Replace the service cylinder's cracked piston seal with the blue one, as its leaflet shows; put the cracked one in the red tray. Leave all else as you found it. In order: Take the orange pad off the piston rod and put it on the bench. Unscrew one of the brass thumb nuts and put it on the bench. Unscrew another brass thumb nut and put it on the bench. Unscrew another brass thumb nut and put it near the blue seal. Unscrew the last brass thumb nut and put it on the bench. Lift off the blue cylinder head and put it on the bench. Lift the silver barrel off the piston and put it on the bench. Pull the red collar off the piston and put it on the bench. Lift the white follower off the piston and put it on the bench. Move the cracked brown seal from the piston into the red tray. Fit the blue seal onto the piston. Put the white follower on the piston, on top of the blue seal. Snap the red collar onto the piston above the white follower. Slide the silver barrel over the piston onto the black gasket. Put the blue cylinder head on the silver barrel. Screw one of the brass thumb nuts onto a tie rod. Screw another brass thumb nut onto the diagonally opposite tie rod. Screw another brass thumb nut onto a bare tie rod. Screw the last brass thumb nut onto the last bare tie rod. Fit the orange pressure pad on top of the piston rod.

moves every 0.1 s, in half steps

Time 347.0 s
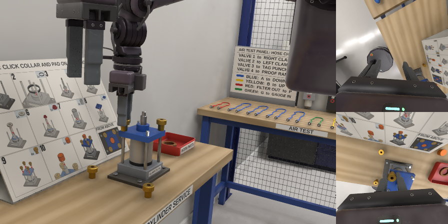C512 R475552462500600500520500598029e536457495 L467515378500600500447500585062e488437308

hold
R502498500
R502486500
R504466500
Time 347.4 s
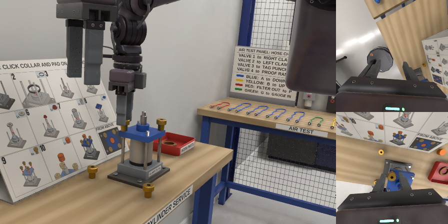C512 R475550462500600500521500598037e536456495 L467515378500600500447500585062e488437308

R500454500500476500500
R496450498500438500500
R485454493500416500500e492458473
R473464488500410500500e484462458
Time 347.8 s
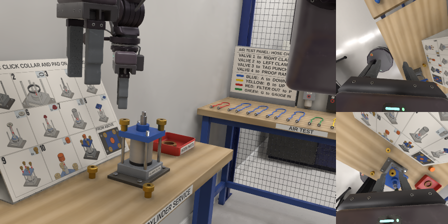C512 R473541461500600500481500598037e536449493 L467515378500600500447500585062e488437308

R463478483500410500500e477474448
R457492482500410500500e473486443
R461508484500408502500e473494445
R471528487500408502500
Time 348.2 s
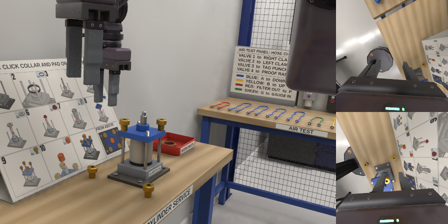C512 R463540457500600500417500556037e531444481 L467515378500600500447500584062e488437308

R481542490500410502500
R489548493500410500500
R492550495500410500500e482538480
R494550497500410502500e484550495
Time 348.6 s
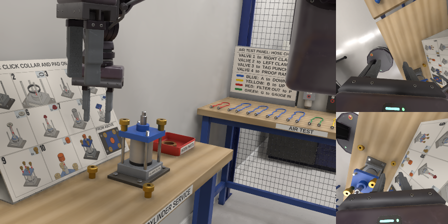C512 R459551455500600500400500490037e527449475 L467515378500600500447500585062e488437308

R496552498500408502500e486552495
R498550500500408502500e487554491
R500550500500410500500e489552491
R502550500500410500500e489548491
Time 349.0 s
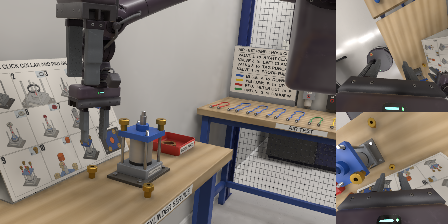C512 R458563455501600500430500428037e525460475 L467515378500600500447500585062e488437308

R504546498500418502500e495544491
R502538498500430502500e495538490
R504530500500446500500e493532487
R504518502500464500500e497524490
